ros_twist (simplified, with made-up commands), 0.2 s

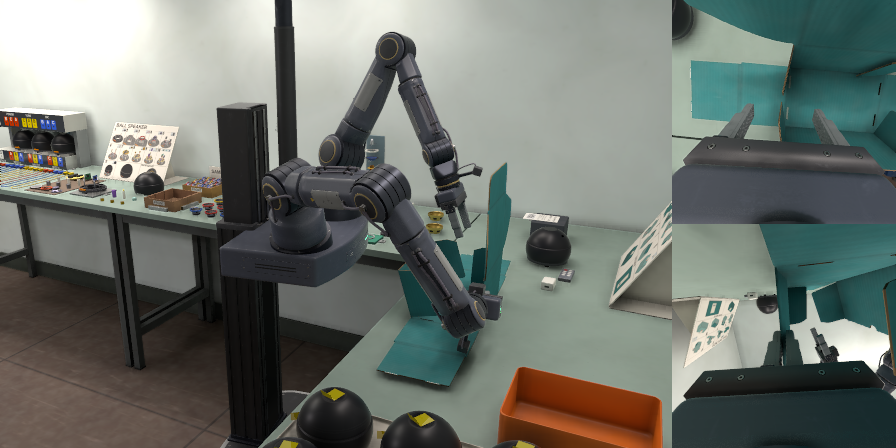R 523 -145 876, 10 98 -18, -99 10 1, 6. L 441 119 953, 35 -4 -93, -11 -99 0, 85. Base. Camera 600 -1501 1475, -30 91 -30, 95 31 -1

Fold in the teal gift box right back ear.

right_twist: {linear: {x: 0.000, y: 0.002, z: 0.000}, angular: {x: 0.00, y: 0.00, z: 0.00}}
right_gripper: {position: 0.000}
left_twist: {linear: {x: -0.006, y: 0.000, z: -0.076}, angular: {x: 0.00, y: 0.00, z: 0.02}}
left_gripper: {position: 0.085}
cmd_vel: {linear: {x: 0.000, y: 0.000}, angular: {z: 0.00}}
